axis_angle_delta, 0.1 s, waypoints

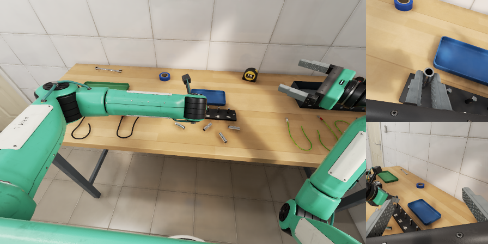R 592 -273 265, 64 77 -7, 75 -60 26, 110. L 670 38 66, 79 14 -60, 17 -98 0, 14. Camera 134 7 540, 66 7 -75, 10 -100 0

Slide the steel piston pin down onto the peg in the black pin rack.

right position: 0.0 0.1 0.1; rotation: -0.44 -0.89 -0.08 0.1
left position: 0.0 0.0 -1.6; rotation: -0.91 -0.26 0.33 0.6; gripper: 0.0
